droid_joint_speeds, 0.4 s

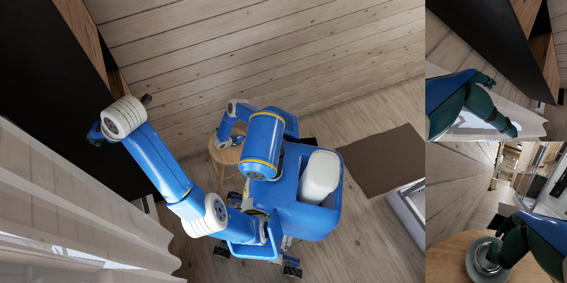R joints 42 47 -111 67 -107 73 37, 285 -486 486, 4 -46 -89, -95 -30 11, 6, tips 18 32 106, 18 63 108, 7 43 74. L joints 156 47 -107 42 -59 104 -155, 488 143 1488, 0 0 -100, -100 0 0, 96, tips 15 12 123, 21 -106 124, 4 -106 125. Torso joints 529. Base. Camera 87 410 2152, 19 -44 -88, -96 -26 -8

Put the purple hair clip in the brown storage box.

[0.18, 0.30, -0.02, 0.51, -0.03, 0.15, 0.15, 0.94, 0.000, 0.000, 0.000, 0.000, 0.000, 0.000, 0.000, 0.000, 0.000, 0.00, 0.00, 0.00, 0.00, 0.00, 0.00, 0.00, 0.00, 0.000, 0.000, 0.000, 0.000, 0.000, 0.000, 0.000, 0.000, 0.000, 0.000, 0.000, 0.000, 0.000]
